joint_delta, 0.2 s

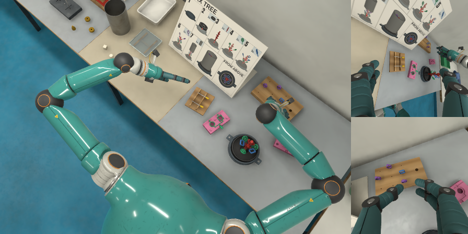R joints 119 67 -82 106 -117 87 11, 628 -220 131, 56 -26 -78, -52 -85 -8, 24, tips 0 -21 145, 12 19 146, -12 20 147. L joints 71 99 -31 115 -57 48 -55, 519 210 201, 39 -68 -62, -14 -71 69, 126, tips 0 73 146, 12 -71 147, -12 -72 147. Torso joints 380. Base. Camera 67 -38 1236, 28 16 -95, 46 -89 -1

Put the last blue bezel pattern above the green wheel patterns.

R485467445463366439368500t500500500i500500500m500501500 L499499499500500499499500t500500500i500500500m500500500
